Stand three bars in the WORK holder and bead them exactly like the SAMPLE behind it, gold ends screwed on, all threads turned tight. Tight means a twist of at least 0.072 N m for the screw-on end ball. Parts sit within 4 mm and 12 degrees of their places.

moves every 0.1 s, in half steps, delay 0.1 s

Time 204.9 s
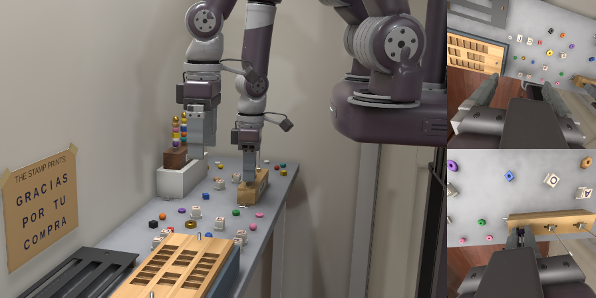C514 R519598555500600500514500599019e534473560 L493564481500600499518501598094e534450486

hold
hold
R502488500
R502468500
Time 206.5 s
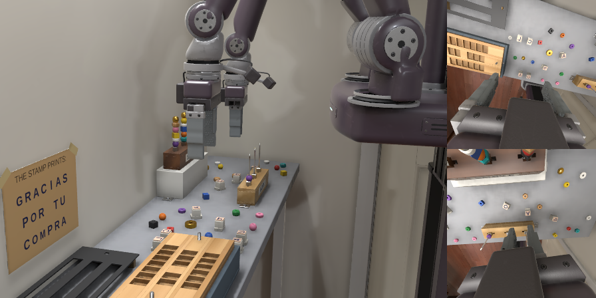C514 R510578590500600499514501599026e541458586 L493564481500600499518501598094e534450486

R476518607
R478520605
R477524603
R477530603502500502500
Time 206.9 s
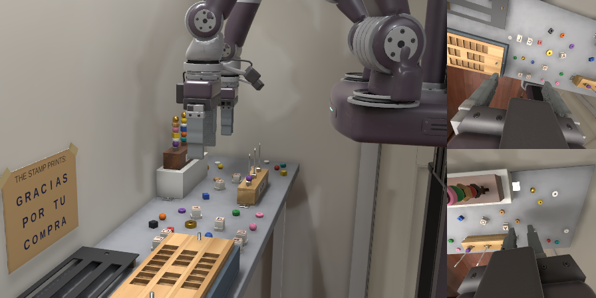C514 R505582613500600499514500599026e538463601 L493564481500600499518501598094e534450486

R479540598
R480548594
R484554577
R490554552
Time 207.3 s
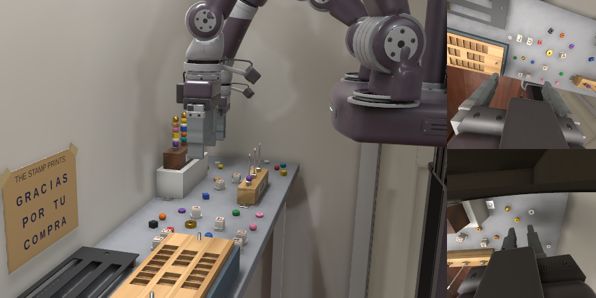C514 R500591634500600499514500599026e534475614 L493564481500600499518501598094e534450486

R495544531
R498530514
R501518504
R502510500
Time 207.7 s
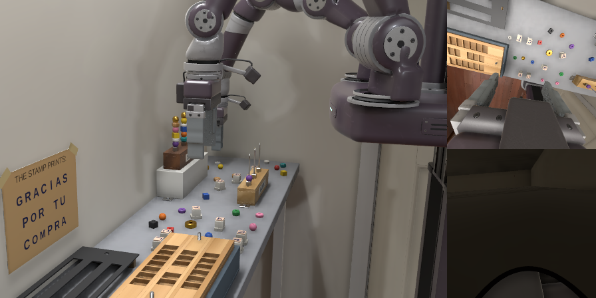C514 R498600640500600500514500599026e532485620 L493564481500600499518501598094e534450486

R502504498
hold
hold
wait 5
R502508500
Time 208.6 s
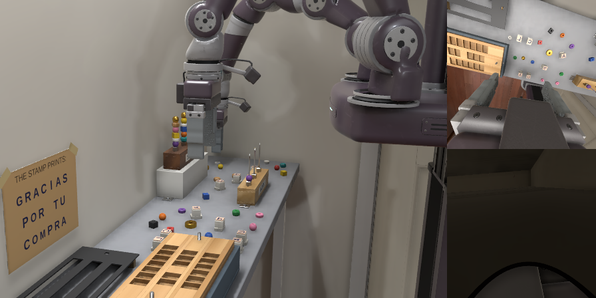C514 R498601640500600500514500599026e532486620 L493564481500600499518501598094e534450486

R502518500498500500500
R502528500
R504536499
R504534499
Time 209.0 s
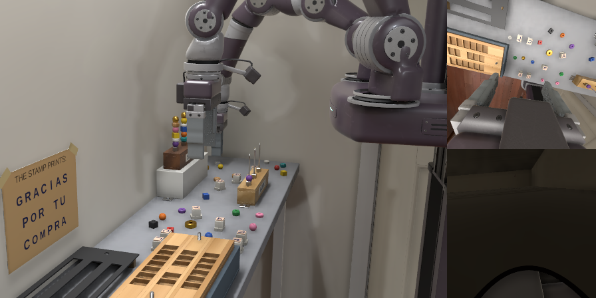C514 R498605640500600499514501599026e531489621 L493564481500600499518501598094e534450486

R502524500
R502514500
R500506500
R502502500
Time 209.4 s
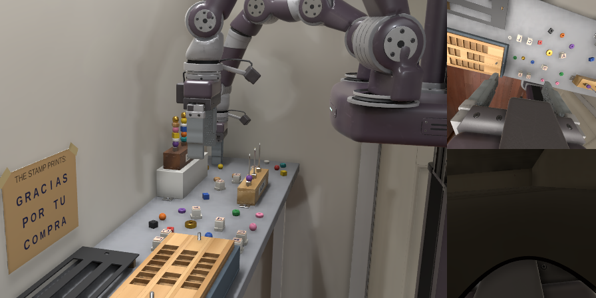C514 R499611640500600499514501599026e530495622 L493564481500600499518501598094e534450486

hold
R502498500500500500487
hold
hold
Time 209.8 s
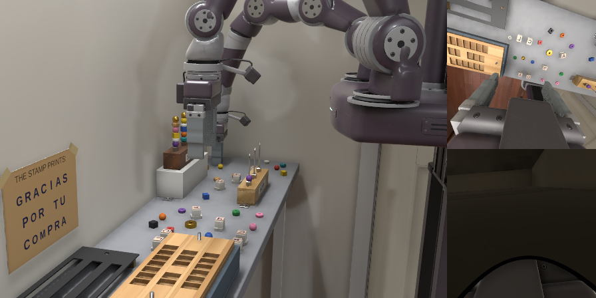C514 R499612640500600499514500599017e530495622 L493564481500600499518501598094e534450486

hold
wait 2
R502478498
R503454495
R505428483
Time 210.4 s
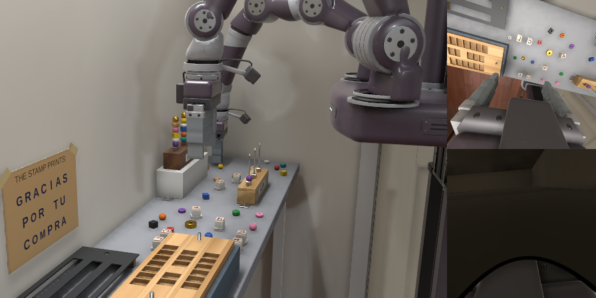C514 R499609640500600500514500599017e530493622 L493564481500600499518501598094e534450486

R509412466500500500500
R514410447
R518418430
R520432418
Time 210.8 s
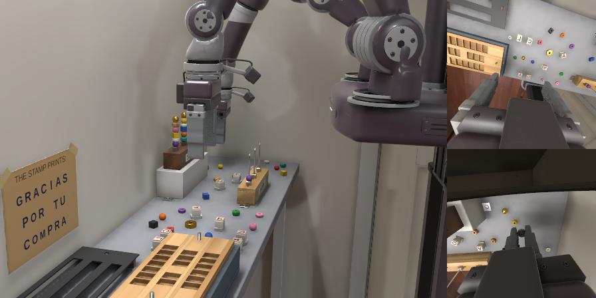C514 R501591631499600500514500599017e534477615 L493564481500600499518501598094e534450486

R523442411e513438443 Le500500500
R524452405
R523458401
R525466399
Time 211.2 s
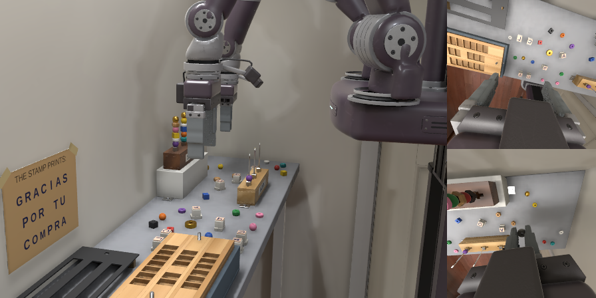C514 R505579612499600501514500599017e538462603 L493564481500600499518501598094e534450486

R527472399
R527476397
R526480395
R526486395
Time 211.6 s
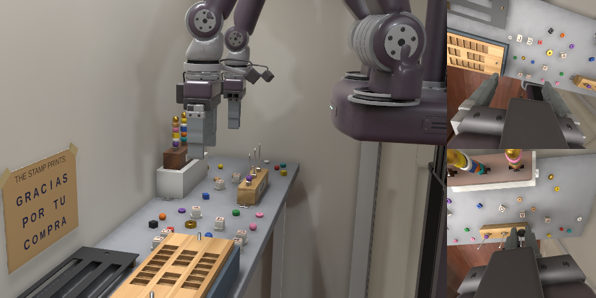C514 R510573589499600501514500599017e543455588 L493564481500600499518501598094e534450486

R526490395
R527494397
R525500401
R522506420
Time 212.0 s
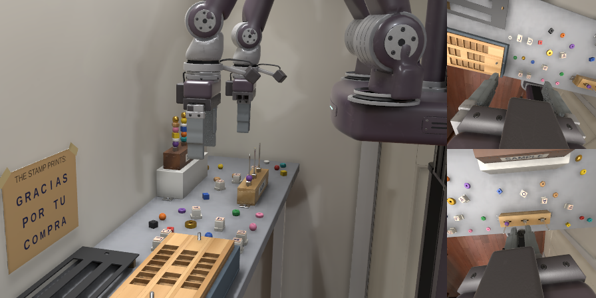C514 R516571567499600500514500599017e547452575 L493564481500600499518501598094e534450486

R517508441
R510510462
R507510479
R505508491
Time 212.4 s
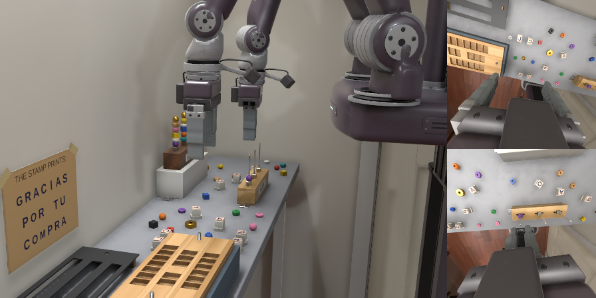C514 R519574555500600500514500599017e547454565 L493564481500600499518501598094e534450486

R504508497
R502508500
hold
R502502502
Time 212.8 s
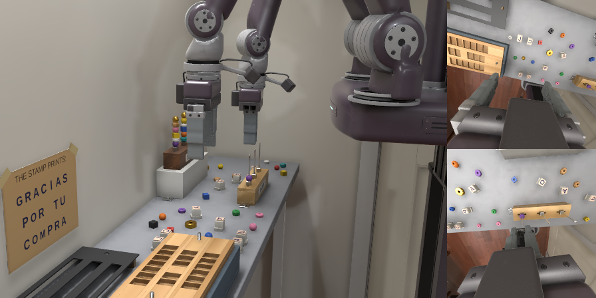C514 R519575554500600499514501599017e546455565 L493564481500600499518501598094e534450486

R502502502
hold
hold
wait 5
R503510504
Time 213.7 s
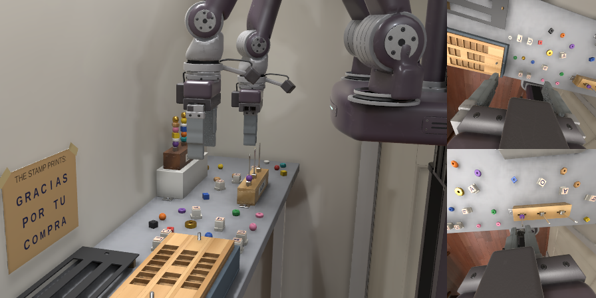C514 R519576554500600499514501599017e546455565 L493564481500600499518501598094e534450486

R503520506
R503524504
R502524502
R502526502
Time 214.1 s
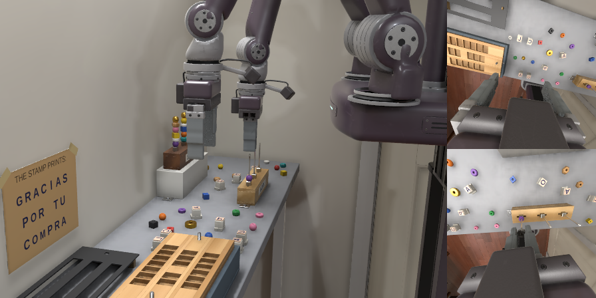C514 R519580555500600499514501599017e544458564 L493564481500600499518501598094e534450486

R502530502
R502538502
R504546501
R502542500
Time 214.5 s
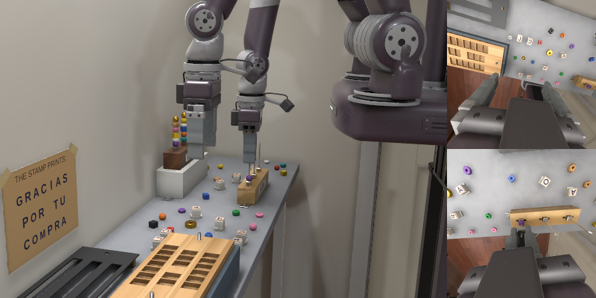C514 R519588555500600500514500599017e539464563 L493564481500600499518501598094e534450486

R502530500
R502518502
R502510502
hold
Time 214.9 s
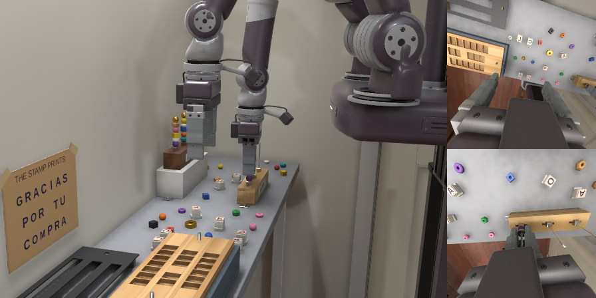C514 R519595555500600499514501599017e536470561 L493564481500600499518501598094e534450486

hold
hold
R502498502500500500510
hold
hold
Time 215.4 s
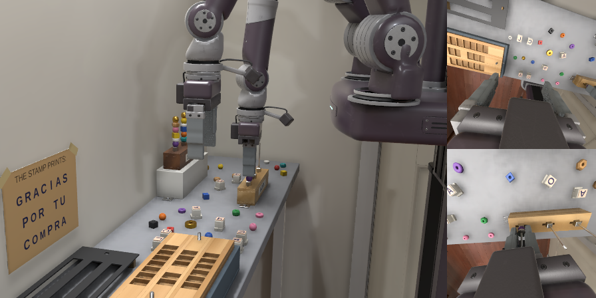C514 R519595555500600499514501599027e535470561 L493564481500600499518501598094e534450486

hold
R502488502
R502470502
R502444502
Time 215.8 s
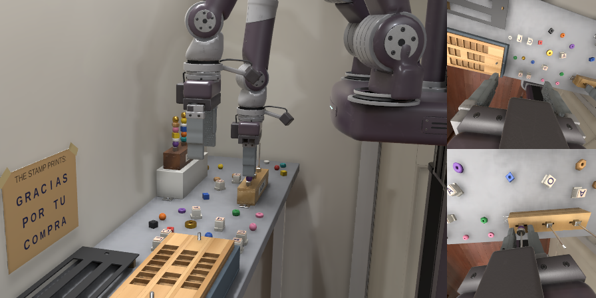C514 R519594555500600499514501599027e536470561 L493564481500600499518501598094e534450486

R502420502
R511416519500494500500
R524432549502486500500
R536458573502478500500
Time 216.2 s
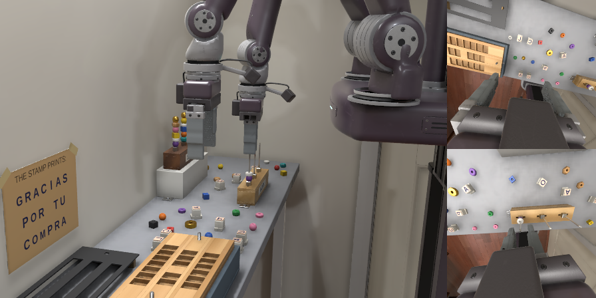C514 R520577558499600499511501599027e547454568 L493564481500600499518501598094e534450486

R544482588500474500500
R549500596500472498500
R550512598502472498500
R549520596502472500500
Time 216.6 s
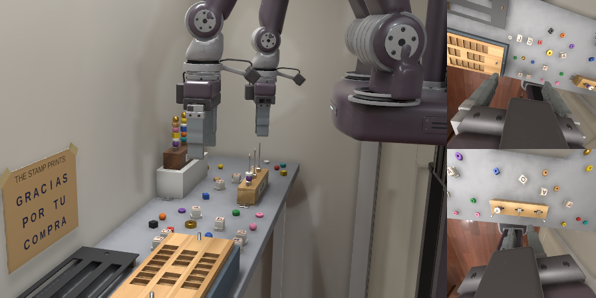C514 R528574574499600499494501600027e550451578 L493564481500600499518501598094e534450486

R547526594502472500500
R547536592502472500500
R546544590502472500500e504538576 Le498500500
R543550582500474500500
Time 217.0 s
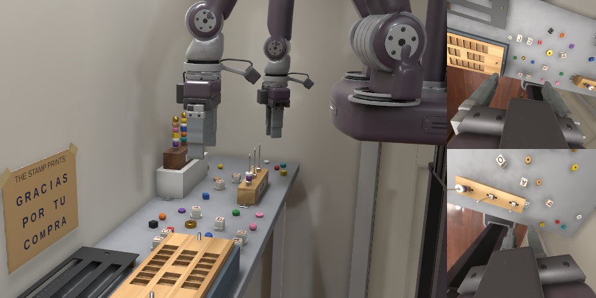C514 R539582597500600500470500596027e547457598 L493564481500600499518501598094e534450486

R536556575500478500500
R530558560502482500500
R518554540504488499500
R510542523504494499500
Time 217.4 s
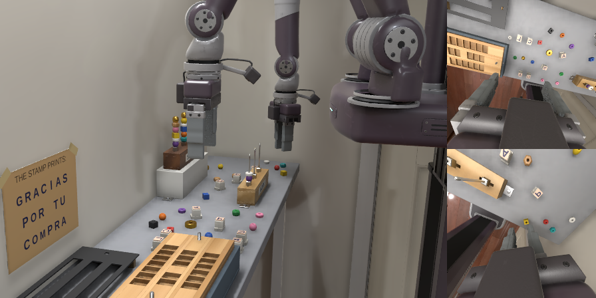C514 R546594611500600499457501590027e552467608 L493564481500600499518501598094e534450486

R504526510
R501514504
R500508502
R502504502
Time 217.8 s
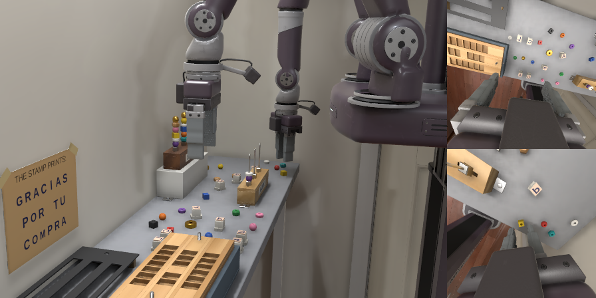C514 R547601614500600500455500589027e555474608 L493564481500600499518501598094e534450486

hold
hold
hold
R502508498498498500500
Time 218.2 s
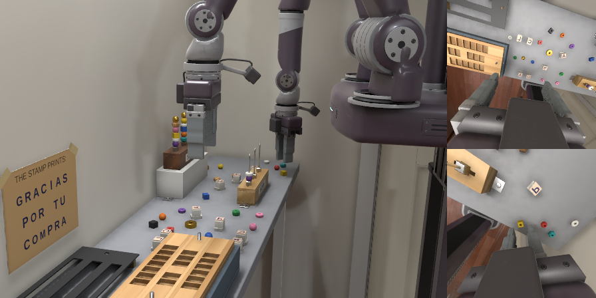C514 R547601614500600501455500589027e556475608 L493564481500600499518501598094e534450486

R502518498
R502530498
R502536498
R502532498
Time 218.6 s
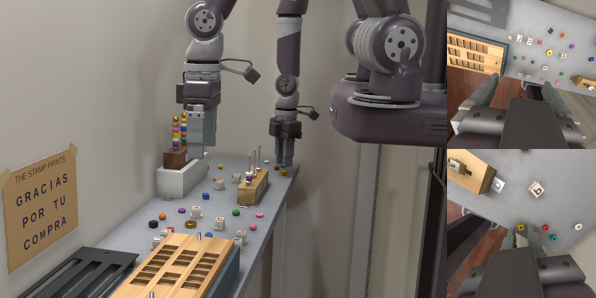C514 R547606614500600500454500589027e554479609 L493564481500600499518501598094e534450486

R502524500
R502514500
R502508500
hold
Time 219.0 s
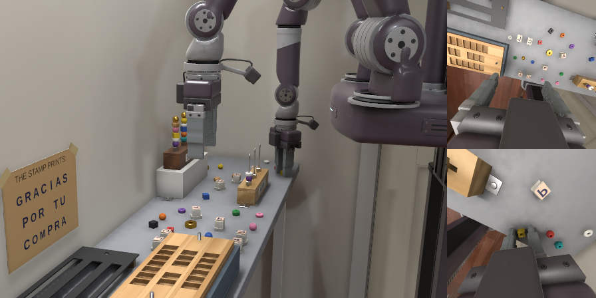C514 R547611614500600500454500589027e554485609 L493564481500600499518501598094e534450486

hold
hold
R502498500500500500483
hold
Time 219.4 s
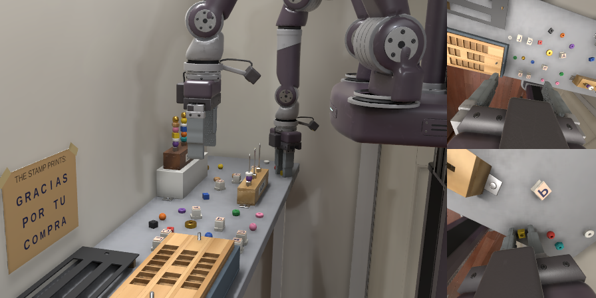C514 R547612614500600500454500589027e554486609 L493564481500600499518501598094e534450486

hold
hold
hold
R502500500500500502496
hold
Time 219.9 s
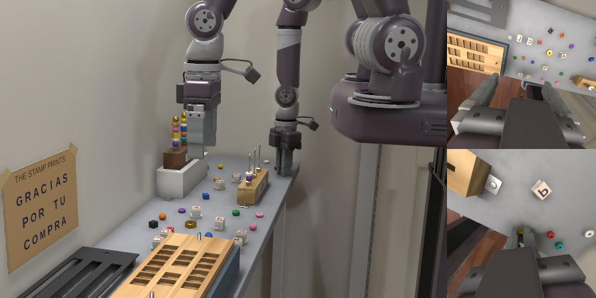C514 R547612614500600500454500589014e554486609 L493564481500600499518501598094e534450486

hold
R500482500
R500460498
R496434490
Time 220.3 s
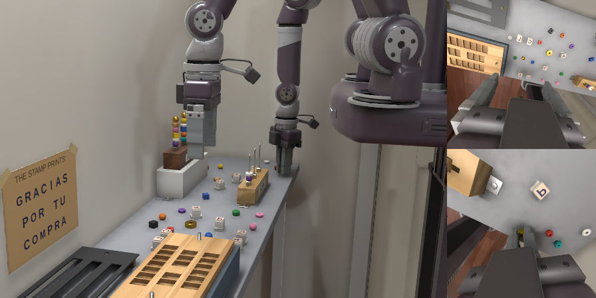C514 R547609614499600500454500589014e555484609 L493564481500600499518501598094e534450486

R493414481
R487412466
R480418450498498498500
R474426439498496498500
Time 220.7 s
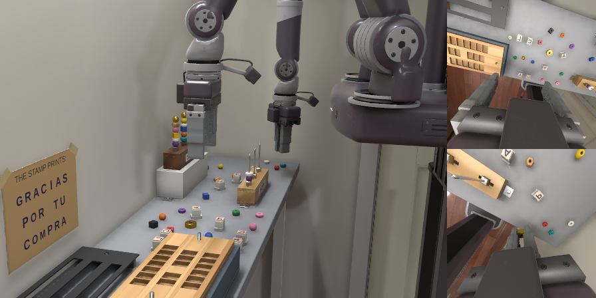C514 R544591608499600500454499589014e554467605 L493564481500600499518501598094e534450486

R472440434498496498500
R480464446
R491484465498498500500
R494490475
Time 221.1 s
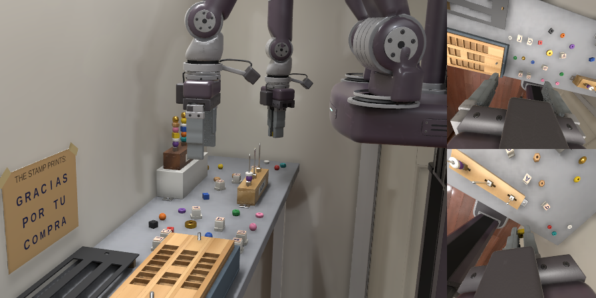C514 R538580596500600500452500588014e547454595 L493564481500600499518501598094e534450486

R492488475500498500500
R490488475
R492488477500498500500
R486486464
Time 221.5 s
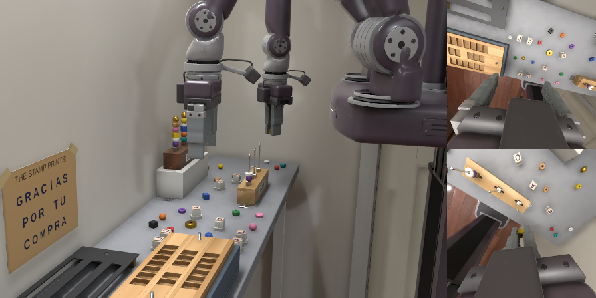C514 R536577591500600501451500587014e545451590 L493564481500600499518501598094e534450486

R472480438498496500500
R463478419
R462482409498496500500
R460486409498494500500
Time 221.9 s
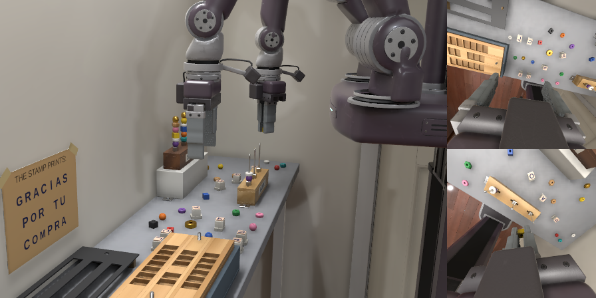C514 R528572574500600501448499586014e548448576 L493564481500600499518501598094e534450486

R460492413498494500500
R464500427
R473506445498498500500
R484508464
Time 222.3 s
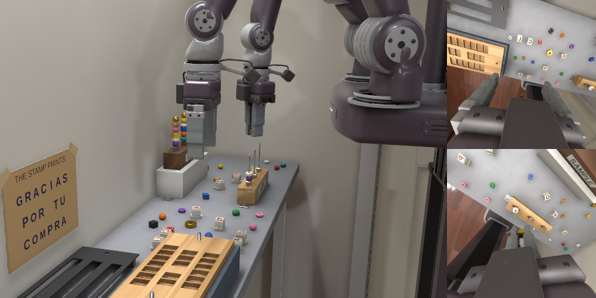C514 R520572558501600501446500584014e546451566 L493564481500600499518501598094e534450486

R491510479498498502500
R496510490
R500508498
R502506500
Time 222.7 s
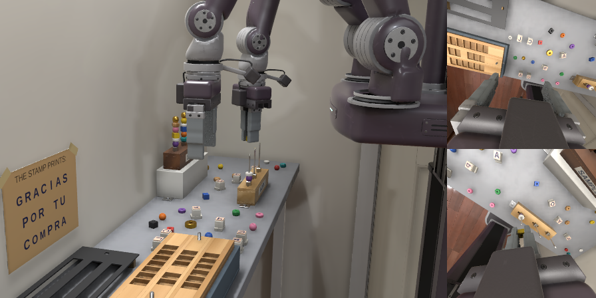C514 R519574554500600500445500584014e545453564 L493564481500600499518501598094e534450486

R502506502
R502504502
R502502502
hold
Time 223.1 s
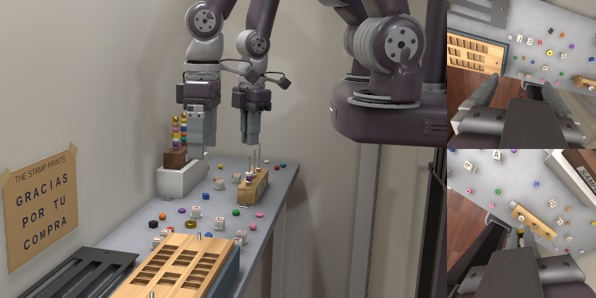C514 R519576554500600500445500584014e544454564 L493564481500600499518501598094e534450486

hold
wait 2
R502512502
R503524504
R503528504
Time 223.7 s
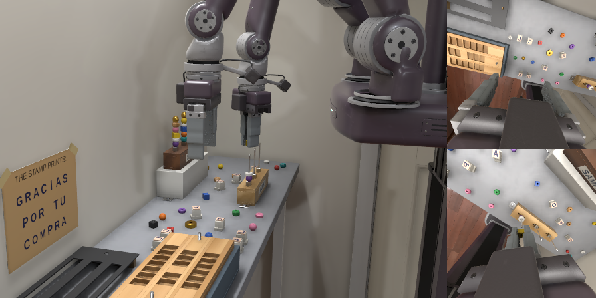C514 R519578554500600500445500584014e543455563 L493564481500600499518501598094e534450486

R502526502
R504534499
R502542500
R502542502
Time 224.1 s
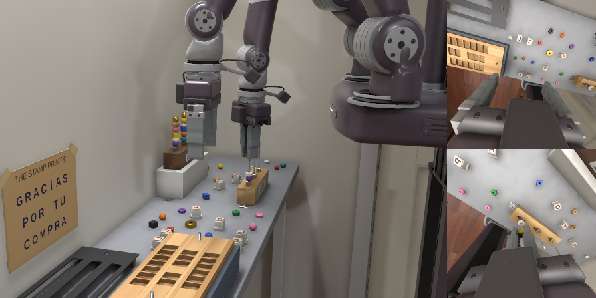C514 R519587554500600500445500584014e537462561 L493564481500600499518501598094e534450486

R502536502
R502526502
R502514502
hold
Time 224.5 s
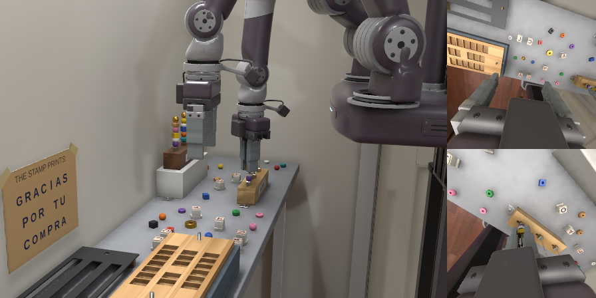C514 R519593555500600500445500584014e533468560 L493564481500600499518501598094e534450486

hold
hold
R502500500500500500513 L514502512500500500460
R502496500 L529510528500500500460
R502478502 L547520545500500500460
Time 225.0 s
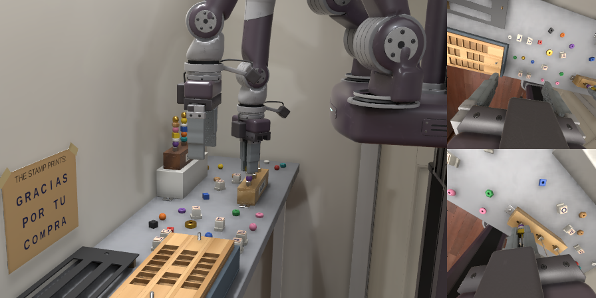C514 R519593554500600500445500584022e533468560 L494565482500600499518501598090e534450486

R503458504 L561532557500500500468
R503442504 L564540561
R499436506500502500500 L564548559
R488448526500514500500 L559558556
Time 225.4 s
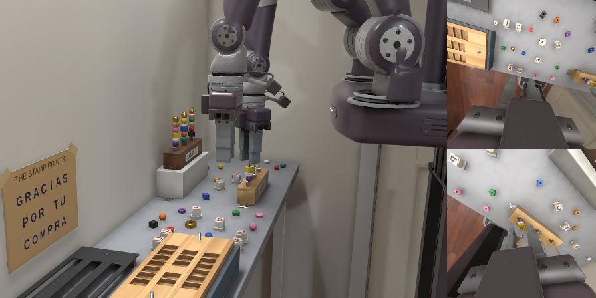C514 R519585555499600500445500584027e538461562 L506572493500600499518501598027e535451493

R477468550500526498500 L552568549
R470488565500532498500 L541576540
R467502572500534500500e488502526 L531576532e475566534
R465512572502536500500e488506524 L521564519e497560519
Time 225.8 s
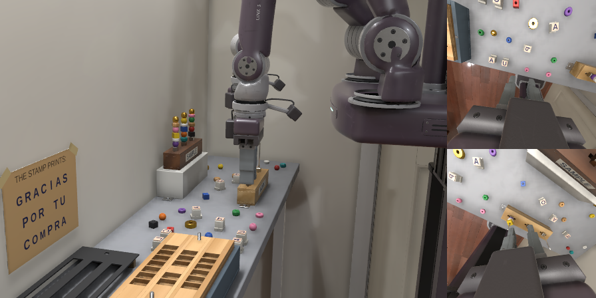C514 R514577564500600499460501591027e540456570 L517587504500600500519500598027e528460502

R467518572502538500500e471522547 L513546508e507546507
R469528572500538500500e478514528 L507526503e509530503
R467538572500536500500e463538548 L502514502e504518499
R466554570500534500500 L500510500e500510500
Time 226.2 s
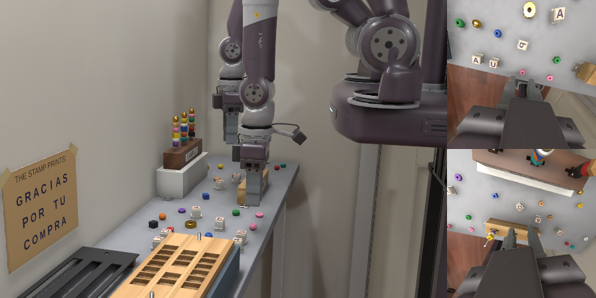C514 R506581580500600500487500599027e534460581 L520598507500600500519500598027e528471505

R469564563502532502500 L500506500
R481564545502522502500
R490556526502512502500
R498540510502506502500
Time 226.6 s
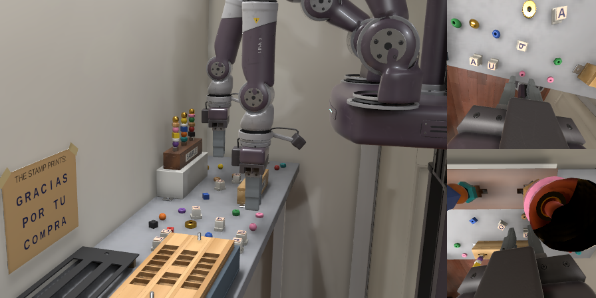C514 R500594593501600499509501600027e526473590 L519599507500600500519500598027e528473505

R500524502500502502500
R500512500
R500508500
hold
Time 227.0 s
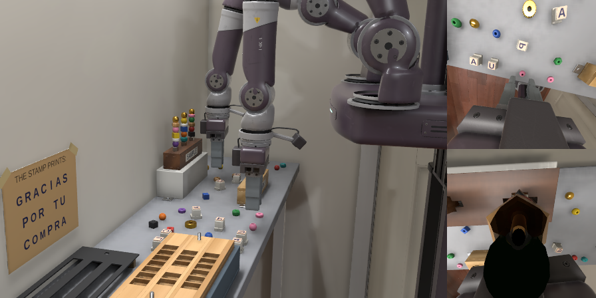C514 R499601595500600500512500599027e523479592 L520599507500600500519500598027e528473505

hold
hold
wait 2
R502498498 L502498500
hold
